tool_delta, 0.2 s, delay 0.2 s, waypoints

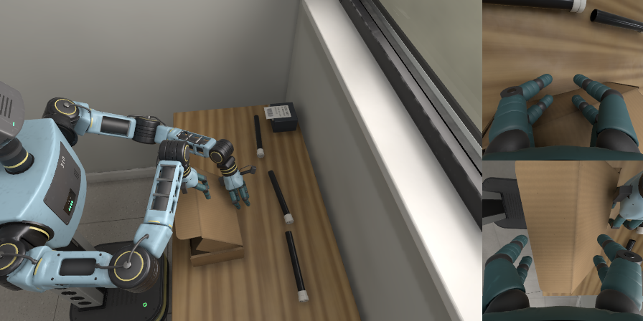R -169 889 533, 5 100 1, 98 -5 19, 100, tips 19 -59 131, 19 58 131, -19 58 131, -19 -58 131. L 3 1043 600, 33 87 -37, 5 -40 -91, 30, tips 19 23 131, 19 -23 131, -19 -23 131, -19 23 131. Base. Camera 1879, 0 80 60, 100 0 0

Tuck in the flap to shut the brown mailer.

R500521542498500500500t500500501i500500500m500500500r500500500 L500500500500500500501t500500500i500499500m500499500r500499500 B500500500
